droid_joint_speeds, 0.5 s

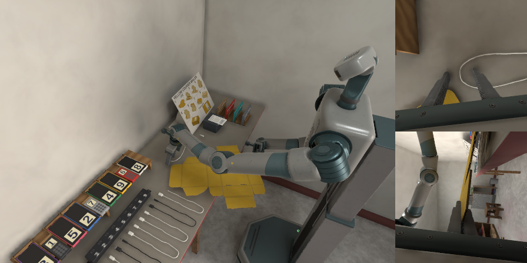R joints -12 21 -10 91 121 -79 -10, 359 -91 40, 7 98 16, -9 17 -98, 3. L joints 57 -2 -40 40 25 -78 30, 815 67 15, 24 1 -97, 4 -100 0, 60. Torso joints 844. Base. Camera 253 928 1096, 31 -70 -64, -91 -42 2

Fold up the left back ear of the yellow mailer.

[0.00, 0.00, 0.00, 0.00, 0.00, 0.00, 0.00, 1.00, -0.03, 0.16, 0.07, 0.47, 0.12, -0.33, 0.04, 0.53, 0.000, 0.000, 0.000, 0.000]
